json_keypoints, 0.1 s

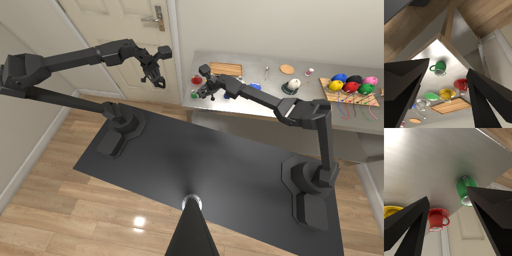R 356 106 79, 31 39 -87, -79 62 -1, 42. L 251 299 197, 23 -24 -94, 71 70 0, 42. Camera -148 19 665, 41 13 -90, 31 -95 0
{"right": {"points": [318.2, 59.4, 183.1, 380.0, 86.8, 79.2, 331.4, 125.1, 78.8]}, "left": {"points": [223.2, 327.1, 310.1, 273.4, 320.2, 197.0, 229.1, 276.9, 196.9]}}

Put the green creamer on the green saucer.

{"right": {"points": [303.6, 78.2, 177.8, 364.7, 107.9, 74.2, 314.8, 144.3, 73.7]}}
